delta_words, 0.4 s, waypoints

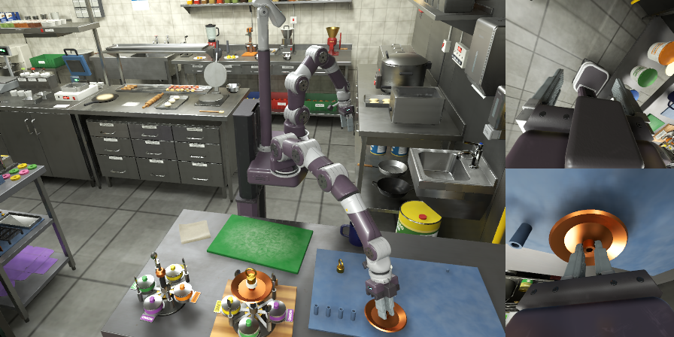R 383 999 774, 15 94 -31, 90 0 43, 21. L 486 807 1837, 15 98 -14, 10 -16 -98, 94. Base. Camera 1041, -2 50 87, 100 5 0

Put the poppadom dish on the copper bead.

R left 87 up 132 away 8 cw 8 close 21 L left 1 away 1 tipaway 0 B500500500
